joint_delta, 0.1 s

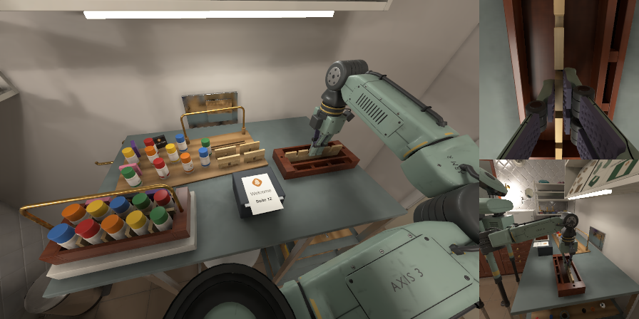R joints 85 106 -78 87 106 -102 -88, 641 -338 52, 0 0 -100, -100 -7 0, 7. Torso joints 618. Base. Head -8 43. Camera 238 -11 420, 72 -10 -68, -13 -99 0

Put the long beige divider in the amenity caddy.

R500499500501499501500510 B500500500
